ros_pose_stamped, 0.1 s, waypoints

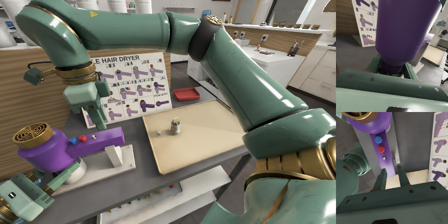R 495 -83 183, -1 0 -100, 93 -36 -1, 30. L 532 43 66, 40 -91 -8, -92 -40 0, 53. Base. Head -42 39. Camera 191 -57 410, 58 -52 -62, -67 -75 0
right_pose: {position: {x: 0.4950, y: -0.0827, z: 0.1828}, orientation: {x: -0.825, y: -0.565, z: 0.006, w: 0.003}}
right_gripper: {position: 0.0298}
left_pose: {position: {x: 0.5318, y: 0.0429, z: 0.0661}, orientation: {x: 0.616, y: -0.403, z: 0.567, w: 0.370}}
left_gripper: {position: 0.0530}
base: {forward: 0.0000, left: 0.0000, turn_left: 0.000}
head: {pan: -0.730, tilt: 0.675}

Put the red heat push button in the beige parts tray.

right_pose: {position: {x: 0.4971, y: -0.0548, z: 0.1783}, orientation: {x: -0.825, y: -0.564, z: 0.004, w: 0.003}}
left_pose: {position: {x: 0.5321, y: 0.0434, z: 0.0641}, orientation: {x: 0.616, y: -0.410, z: 0.563, w: 0.368}}
left_gripper: {position: 0.0438}
base: {forward: 0.0001, left: -0.0002, turn_left: 0.000}
head: {pan: -0.727, tilt: 0.675}
